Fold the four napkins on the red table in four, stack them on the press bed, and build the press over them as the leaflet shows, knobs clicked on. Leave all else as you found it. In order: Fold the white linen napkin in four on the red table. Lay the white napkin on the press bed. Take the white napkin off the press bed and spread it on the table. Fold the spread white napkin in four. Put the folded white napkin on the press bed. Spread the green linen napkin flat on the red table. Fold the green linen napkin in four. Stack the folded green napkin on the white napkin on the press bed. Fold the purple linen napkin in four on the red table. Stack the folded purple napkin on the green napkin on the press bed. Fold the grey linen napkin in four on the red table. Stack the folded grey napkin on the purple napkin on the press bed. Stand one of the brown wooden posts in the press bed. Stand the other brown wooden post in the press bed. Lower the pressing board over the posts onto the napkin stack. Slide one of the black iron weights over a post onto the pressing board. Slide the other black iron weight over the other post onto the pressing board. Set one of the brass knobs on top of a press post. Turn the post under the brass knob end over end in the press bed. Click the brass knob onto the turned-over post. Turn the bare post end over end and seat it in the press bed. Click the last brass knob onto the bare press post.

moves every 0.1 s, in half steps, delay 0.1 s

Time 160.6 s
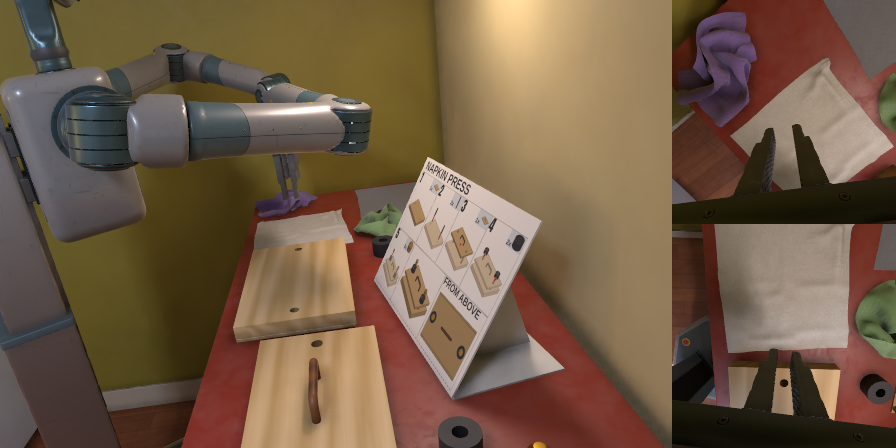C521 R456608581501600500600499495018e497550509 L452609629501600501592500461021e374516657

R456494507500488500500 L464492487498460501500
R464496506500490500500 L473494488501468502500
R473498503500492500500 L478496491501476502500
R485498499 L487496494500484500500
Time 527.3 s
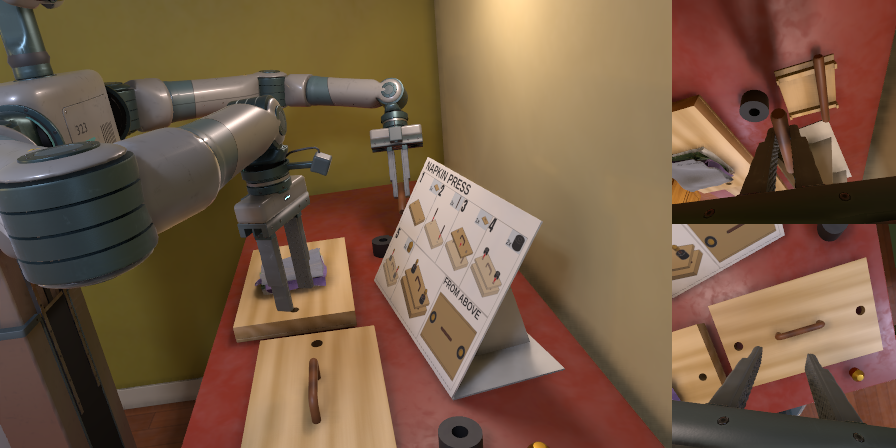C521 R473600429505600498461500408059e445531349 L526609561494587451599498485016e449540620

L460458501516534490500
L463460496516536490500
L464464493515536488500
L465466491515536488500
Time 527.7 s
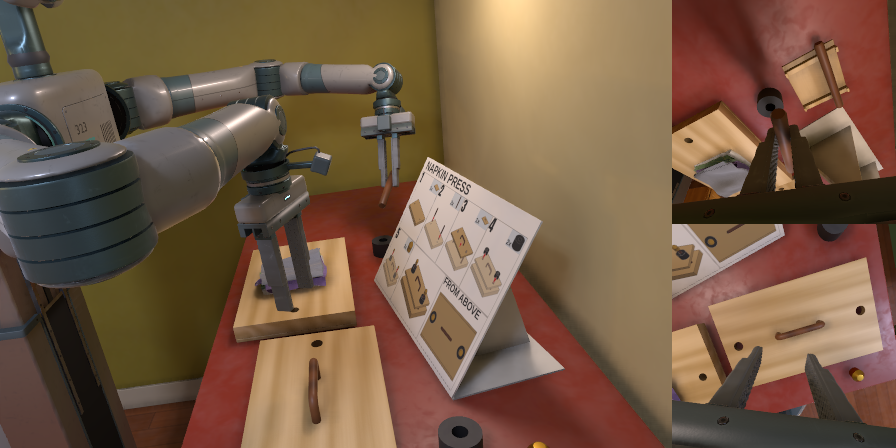C521 R473600429505600498461500408059e445531349 L520603561490591460594495465016e448534622

L466468488515536488500
L466470488515538488500
L468472486515538488500
L469472483515538488500
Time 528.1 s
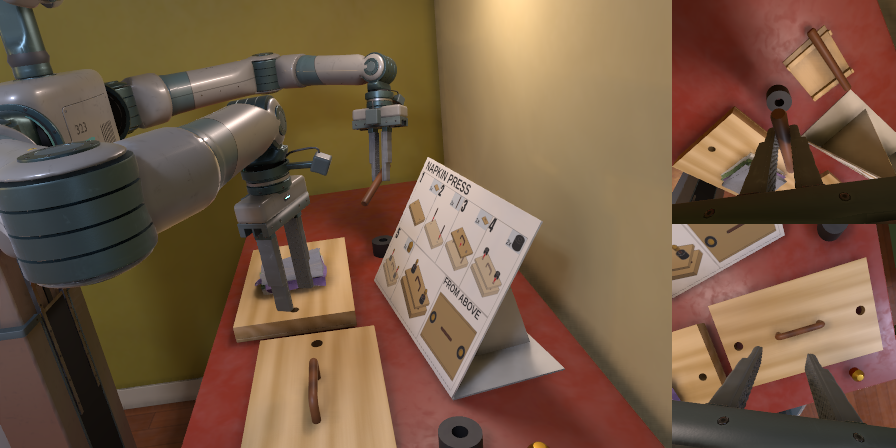C521 R473600429505600498461500408059e445531349 L515598559490595471583493445016e448530622

L470474481515536488500
L470476481515536488500e509474489
L470478481515536488500e507470489
L472480480515536488500e510474486
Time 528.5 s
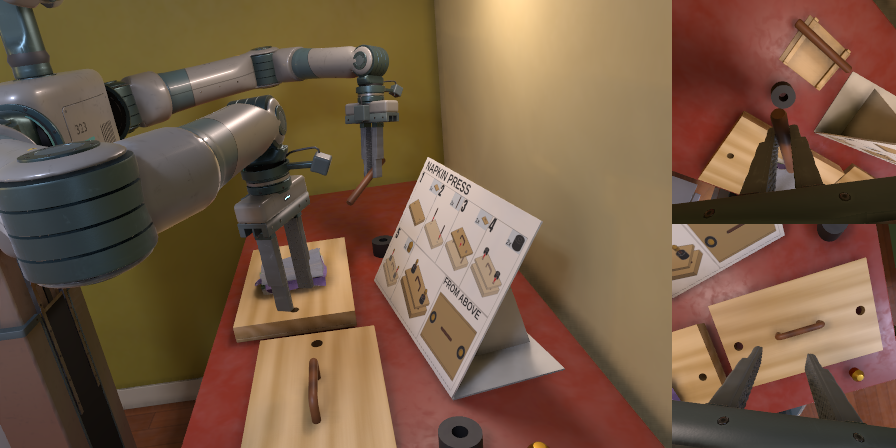C521 R473600429505600498461500408059e445531349 L511594556491598482570493429016e449526621

L474482479515536488500
L474482479515536488500
L474484479515536488500
L474486479515536488500
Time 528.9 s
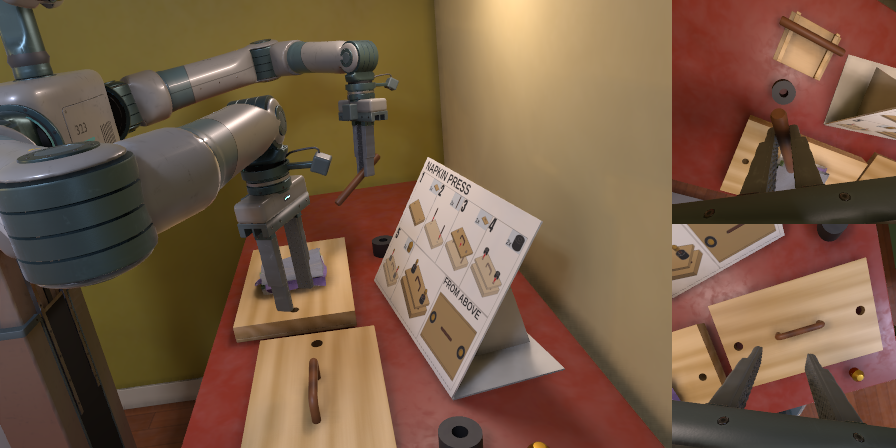C521 R473600429505600498461500408059e445531349 L507592553495600492553496415016e450522619

L476486479515536488500
L477488476510536486500
L479488476505536484500
L480488473500536483500
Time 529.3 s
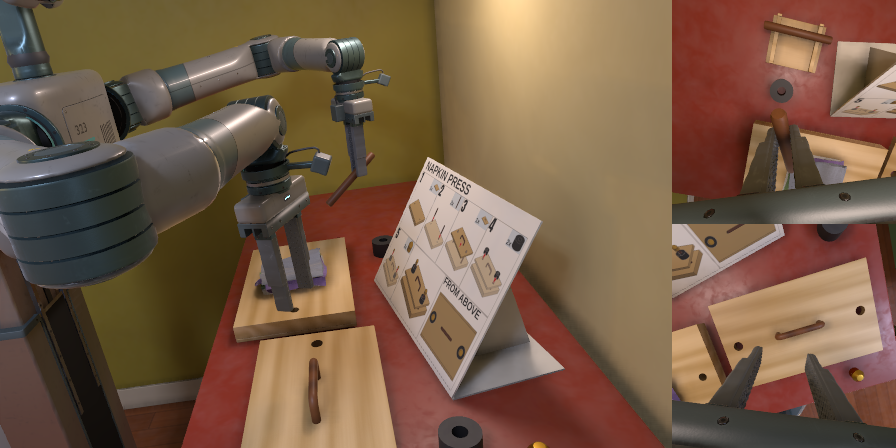C521 R473600428505600498461500408059e445531349 L503590549502600499534498406016e450520618

L481488470498536482500
L483488468495536480500
L484490465495536480500e493500509
L484490465495538480500e491496510
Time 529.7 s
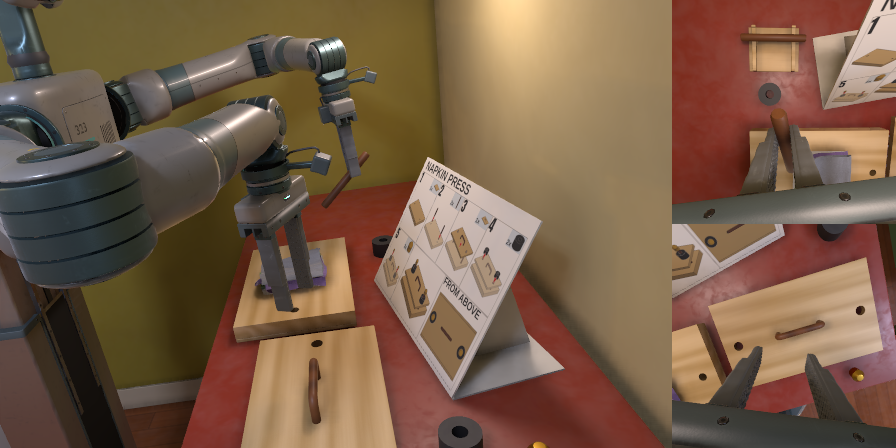C521 R473600429505600498461500408059e445531349 L501588544513599496513494401016e449520620

L483490463496538482500
L483490462496536482500
L484488459495536480500
L486490458495536480500
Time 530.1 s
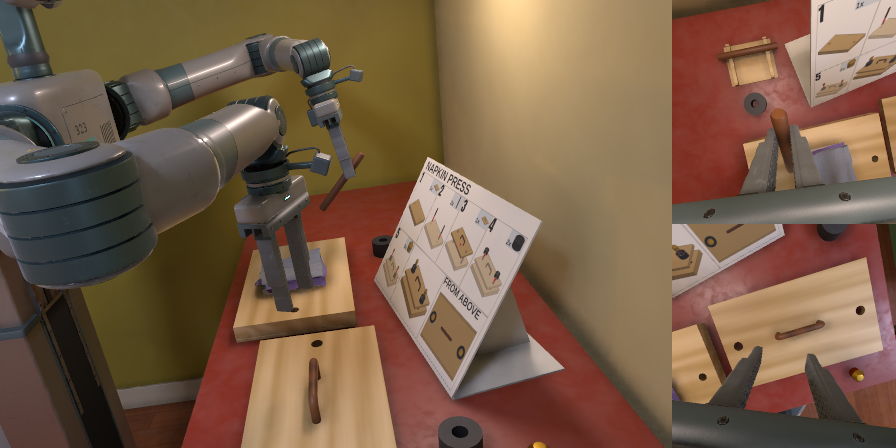C521 R473600429505600498461500408059e445531349 L498587537522597490491492401016e448519621

L486490458495536480500
L485490457495536480500
L482490455495538480500
L482492453495538480500
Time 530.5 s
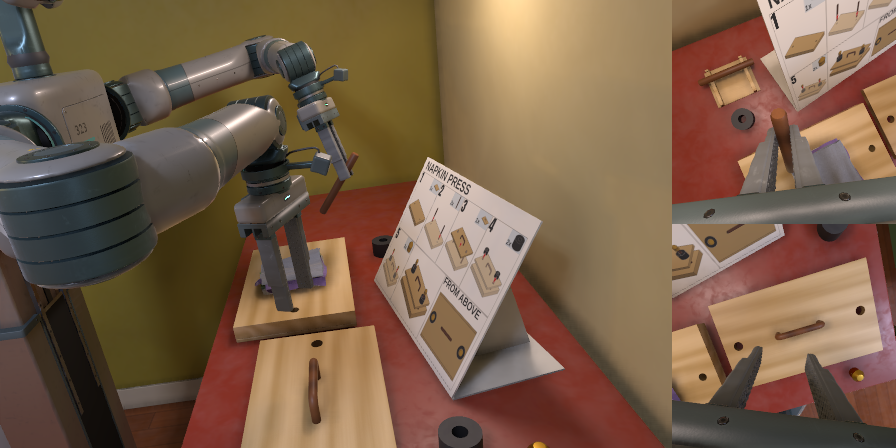C521 R473600429505600498461500408059e445531349 L496586530530594482470492405016e447521622

L480492454496536482500
L479492452496536482500
L477492453495536480500
L477494451495536480500
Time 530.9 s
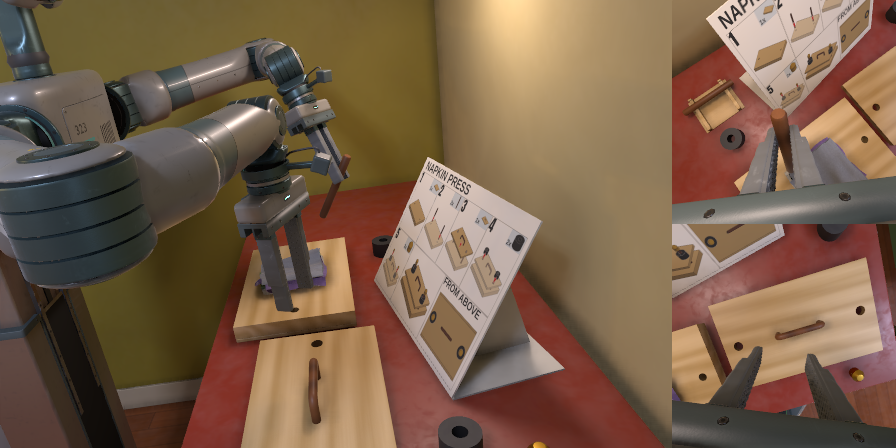C521 R473600429505600498461500408059e445531349 L493585522535590474450494414016e447522622

L474494450495536480500e503508501
L472494448493536481500
L471494447490536482500
L464498445487536486500
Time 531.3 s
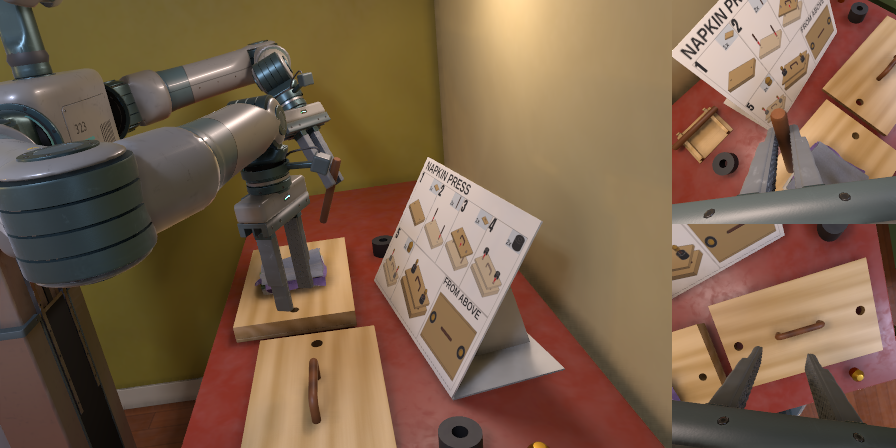C521 R473600429505600498461500408059e445531349 L489584514538585463433498426016e448524622

L461498442483536487500
L453502438481536488500
L453504436479534488500
L447508433479534488500
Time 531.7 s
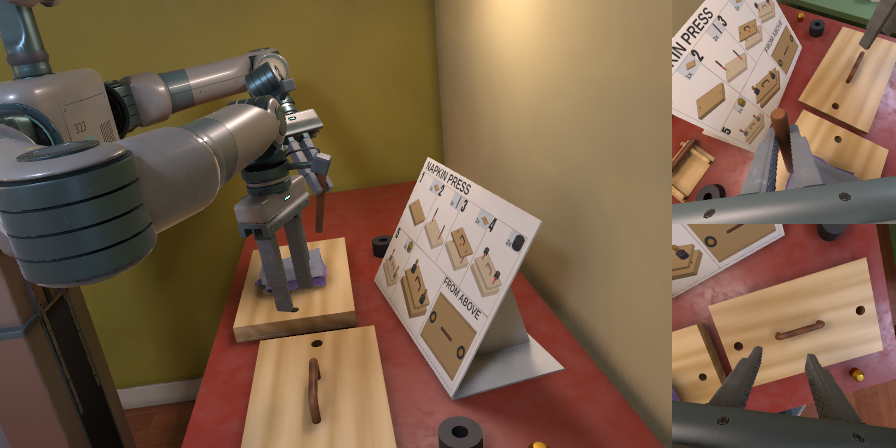C521 R473600429505600498461500408059e445531349 L483584504535578448419497441016e447530623

L447510433479534488500
L446512434479534488500e504546492
L446514436479534488500e504546492
L448518440479534488500e503546490
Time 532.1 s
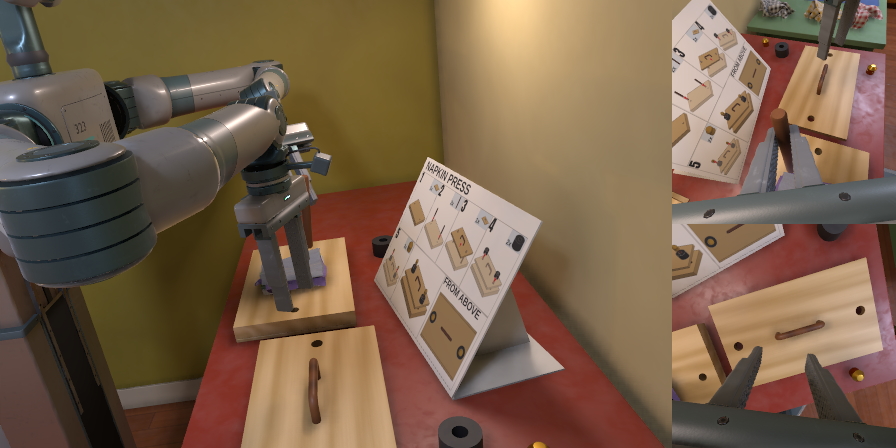C521 R473600429505600498461500408059e445531349 L474587493529569433409497458016e448537622

L451520443479534488500
L455530450484532491500
L462542456487530494500
L468560462492526496500
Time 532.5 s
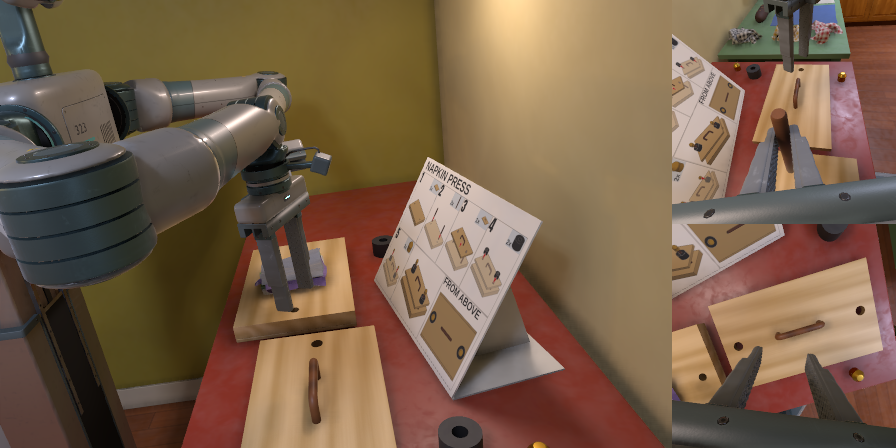C521 R473600429505600498461500408059e445531349 L467591484518560422403499476016e449545620

L474572469497522497500
L480570477499516498500
L485556486500512500500
L489536493
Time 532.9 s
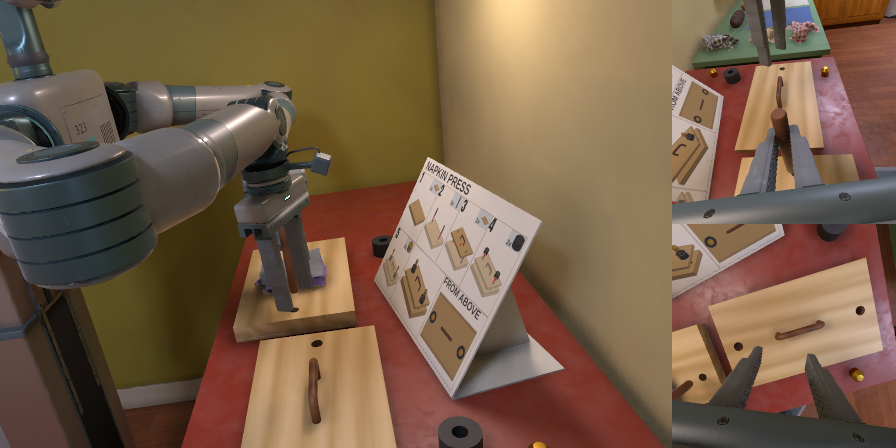C521 R473600428505600498461500408059e445531349 L464603479510559420401500487016e450552617

hold
hold
hold
hold
L497506499
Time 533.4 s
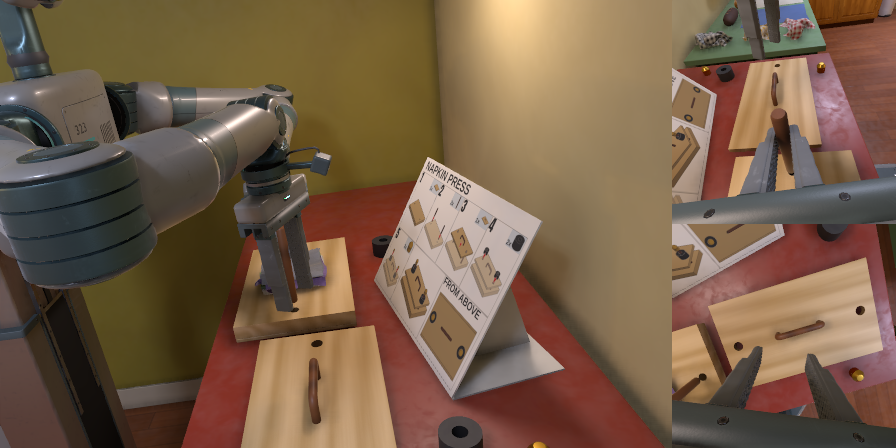C521 R473600429505600498461500408059e445531349 L463605479509559420401499488016e450553617

L497512499
L497520497503500501500
L497520499
L497514499
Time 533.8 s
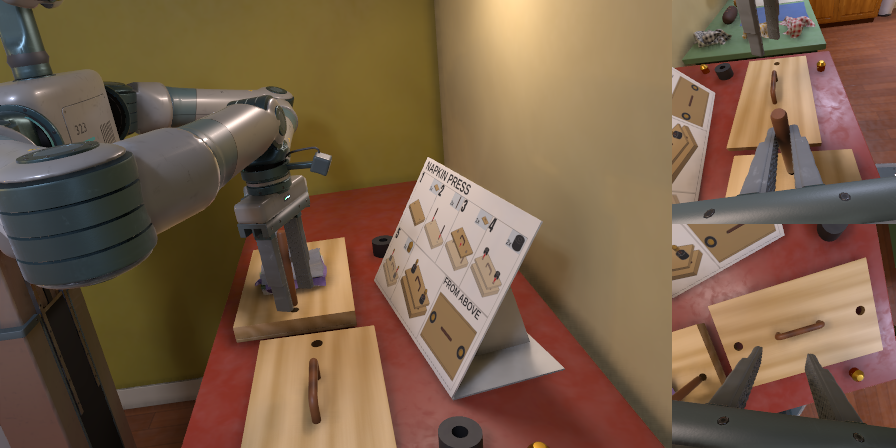C521 R473600429505600498461500408059e445531349 L463608479509560420401499488016e451554616

L498506501500498500500
hold
L496500501
hold
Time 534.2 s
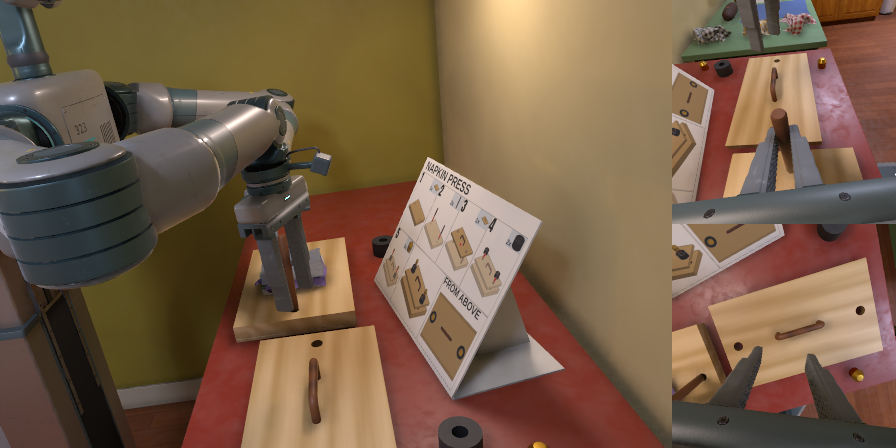C521 R473600429505600498461500408059e445531349 L463609479509560420401499488016e450556616

hold
L498500501
L498504501
L498508501
L497510499
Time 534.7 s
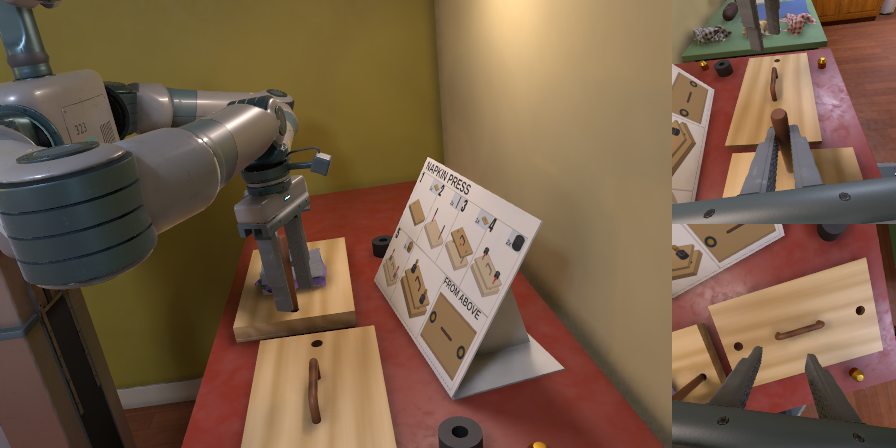C521 R473600428505600498461500408059e445531349 L463609479509560420401499488016e450556616

L497512499
L498498501
hold
hold
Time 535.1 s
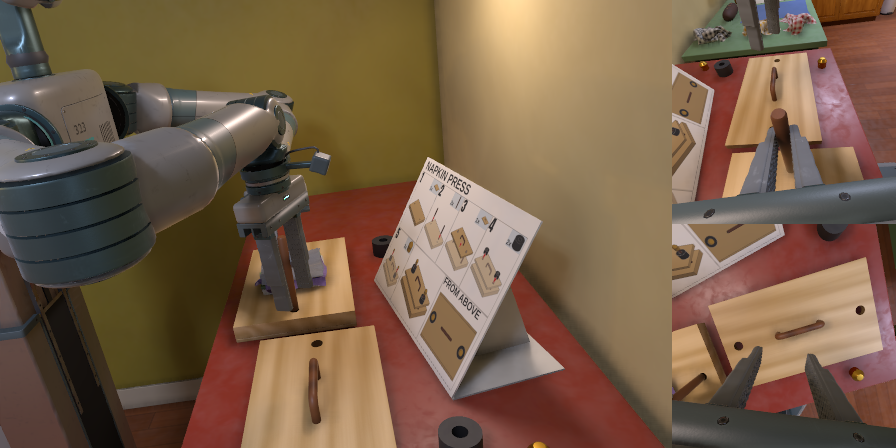C521 R473600429505600498461500408059e445531349 L463609479510559420401499488016e450556616

hold
hold
hold
L497498499
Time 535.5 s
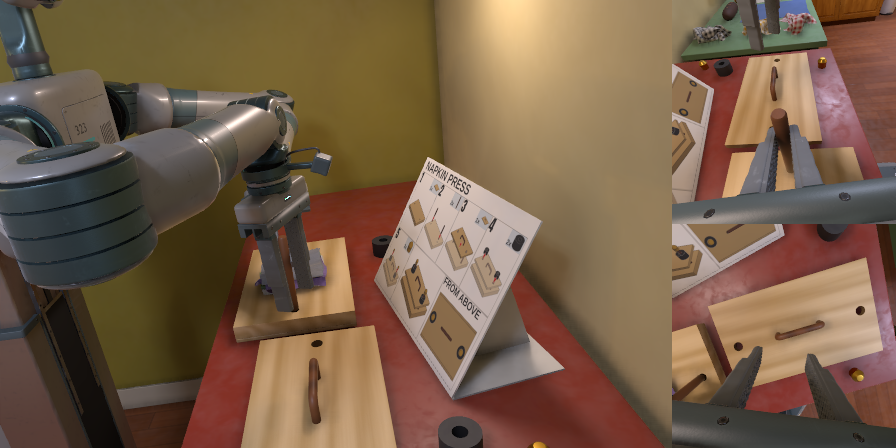C521 R473600428505600498461500408059e445531349 L463610479509560420401499488016e450556616

L497498497
hold
hold
hold
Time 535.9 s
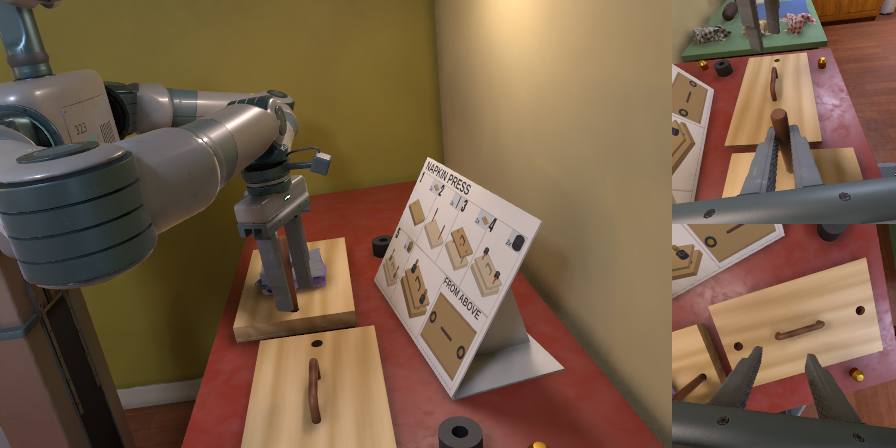C521 R473600428505600498461500408059e445531349 L463609478509560420401499488016e450556616

hold
hold
hold
L499500503
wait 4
L498500501
L498502501
L496506501
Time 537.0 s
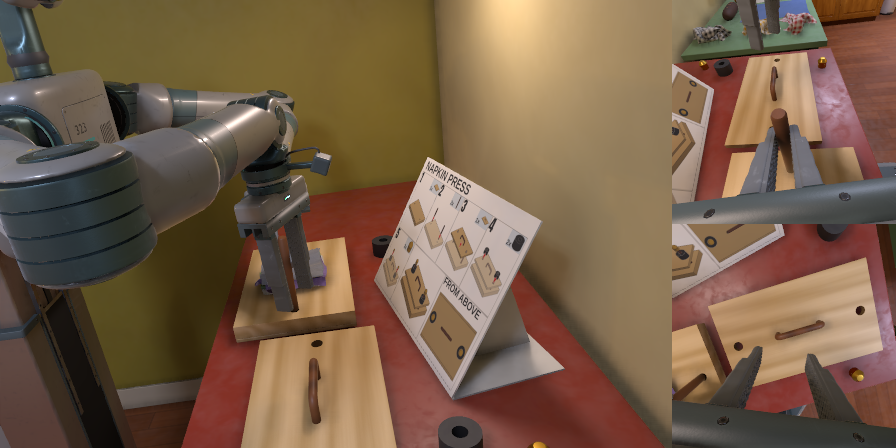C521 R473600428505600498461500408059e445531349 L463610478509560420401499488016e450556616

L496506501
L496508501
hold
hold
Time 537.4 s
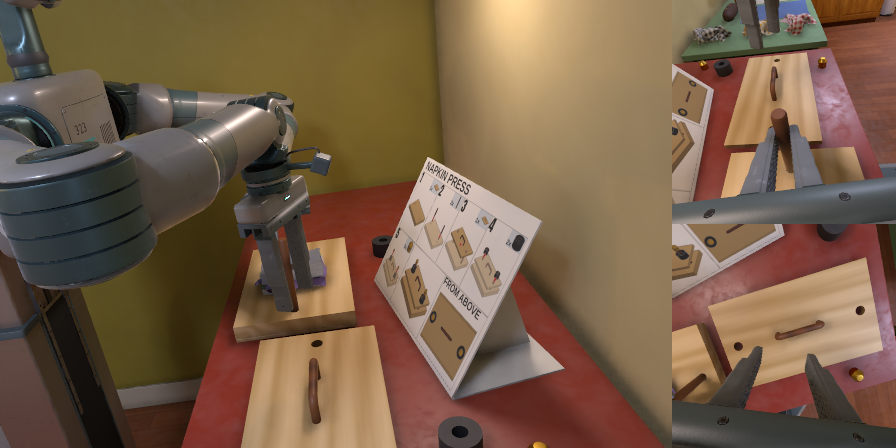C521 R473600428505600498461500408059e445531349 L463611478509559420401499488016e450558616

hold
L498502501
L498506501
L498508501
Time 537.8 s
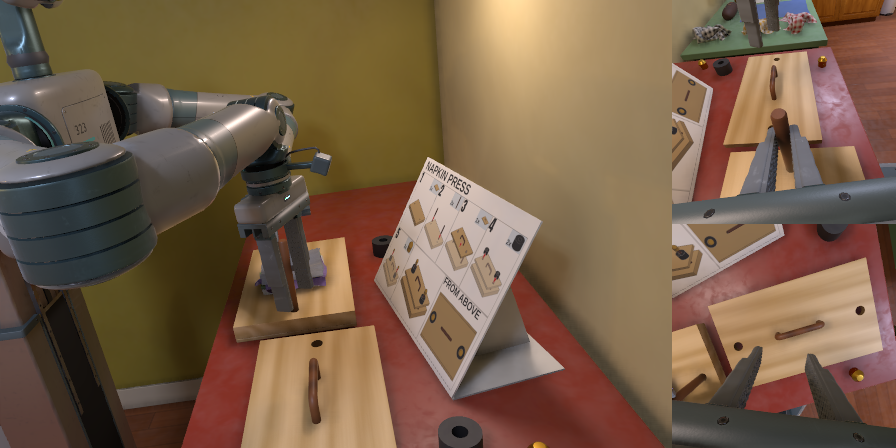C521 R473600428505600498461500408059e445531349 L463612478509559420401499488016e450558616

L497506503
L497506503
L497506503
L498508501
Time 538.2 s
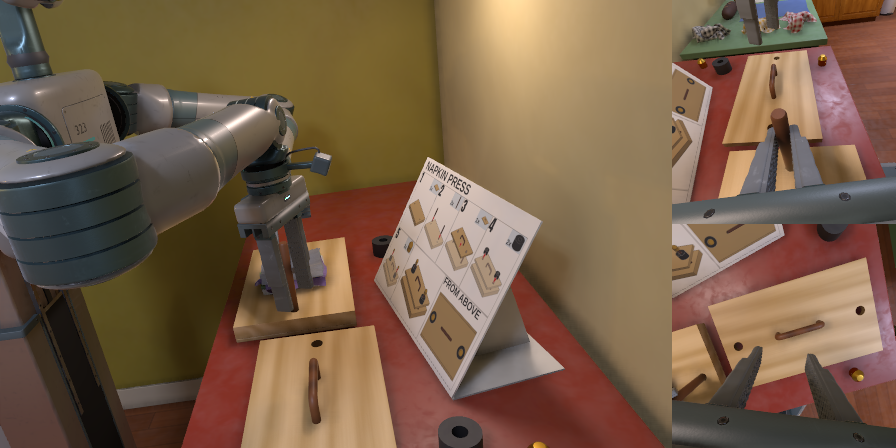C521 R473600428505600498461500408059e445531349 L463613478509559420401499488016e449559616

L498506501
L498506501
L499506503
L499506503
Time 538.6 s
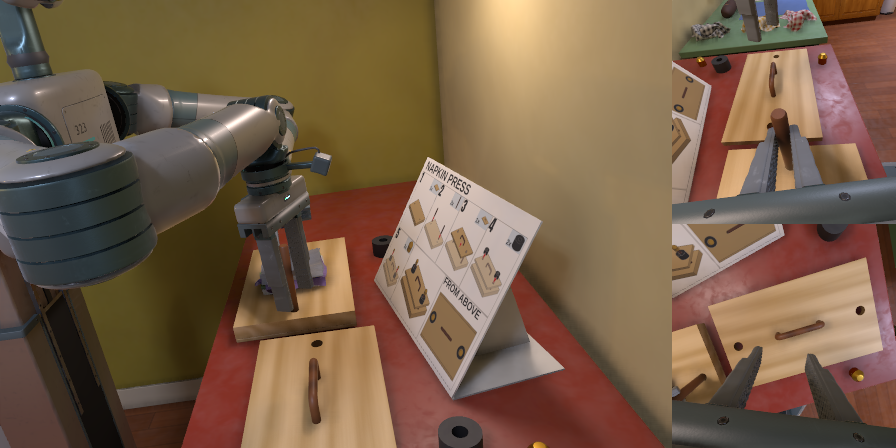C521 R473600428505600498461500408059e445531349 L463614478509559420401499488016e449560615

L497506503
L496506501
L496508501
L498506501
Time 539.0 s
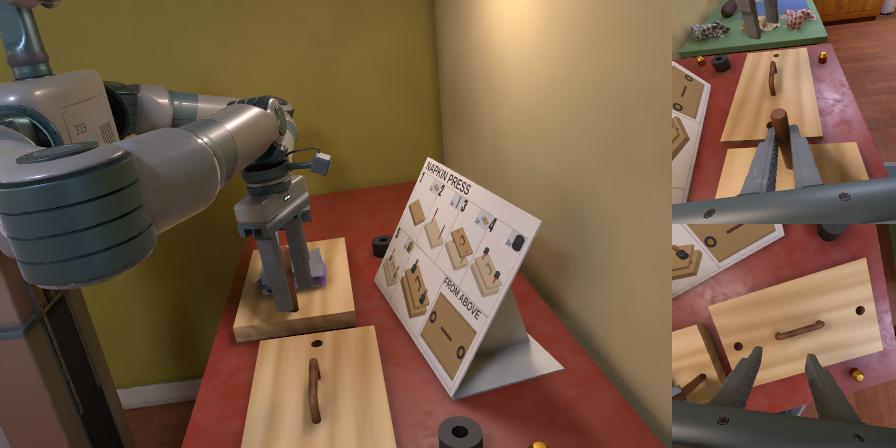C521 R473600428505600498461500408059e445531349 L463615478509559420401499488016e449561615

L499506503
L499506503
L496506501
L496506501
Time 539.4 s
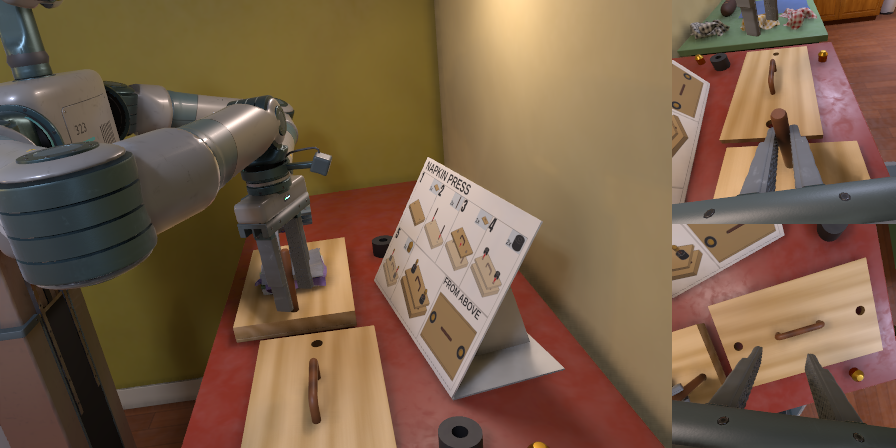C521 R473600428505600498461500408059e445531349 L463616478509559420401499488016e449561615

L496506501
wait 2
L498506501
L498504501
L496504501
hold
L497504503
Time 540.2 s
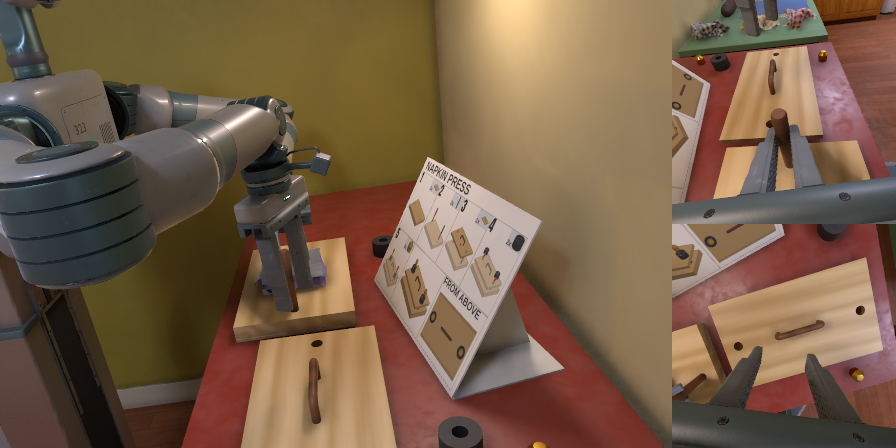C521 R473600428505600498461500408059e445531349 L463616478510559420401499488016e449562615

L499504503
hold
L501504502
L500504500
hold
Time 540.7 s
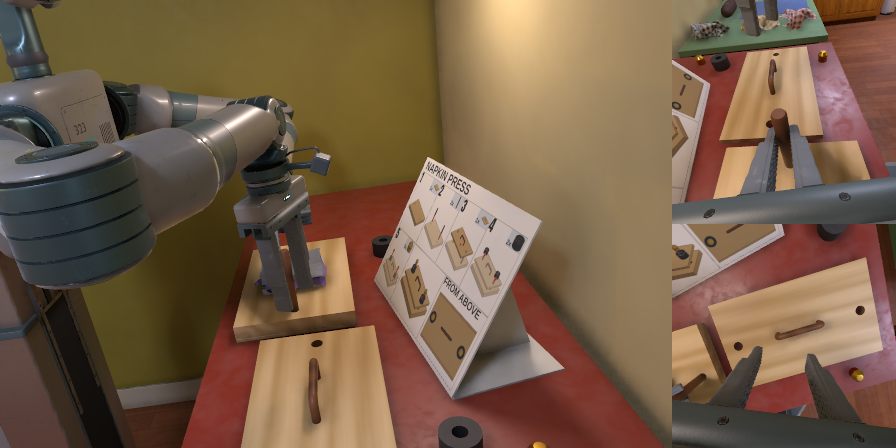C521 R473600428505600498461500408059e445531349 L463616478509559420401499488016e449561615

L499504498
L497504497
hold
L496504499
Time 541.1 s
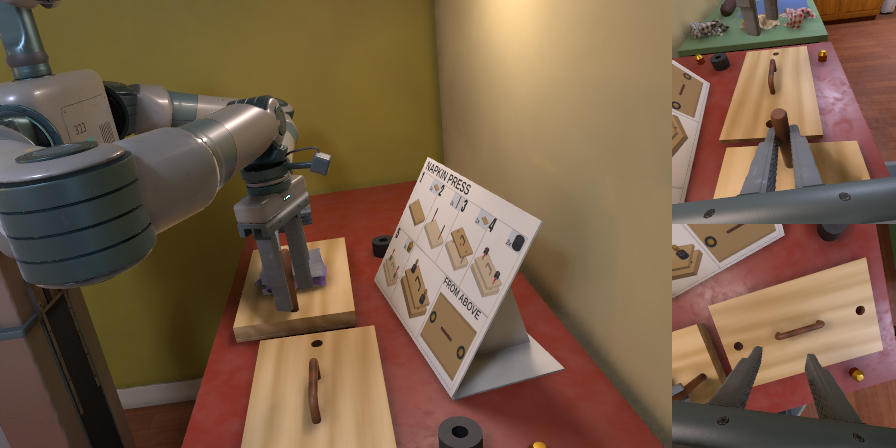C521 R473600429505600498461500408059e445531349 L463616478509560420401499488016e449561615

L494504500
hold
L494504500
L492504503
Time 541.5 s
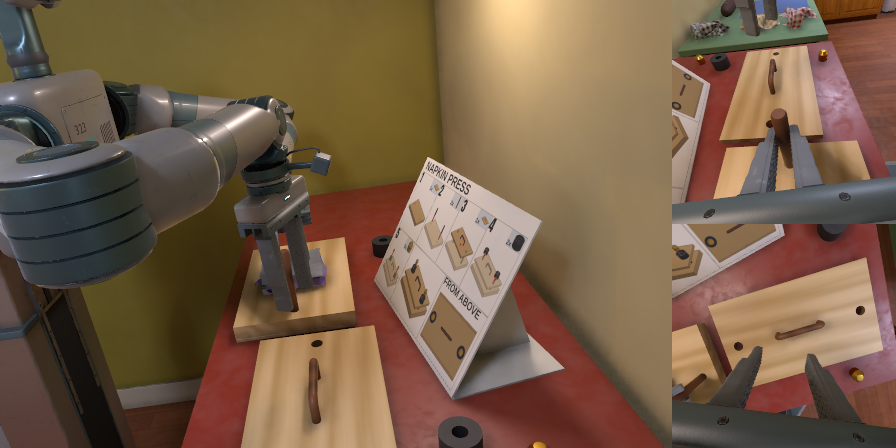C521 R473600429505600498461500408059e445531349 L463616478510559420401500487016e449562615

hold
L495504504
hold
L498504505
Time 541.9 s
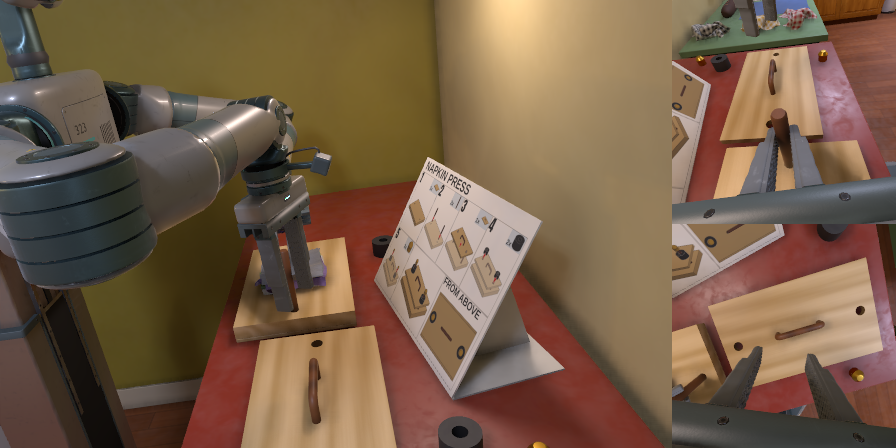C521 R473600428505600498461500408059e445531349 L463616478510559420401500488016e448562616

L498506505
L500506506
hold
L502506506
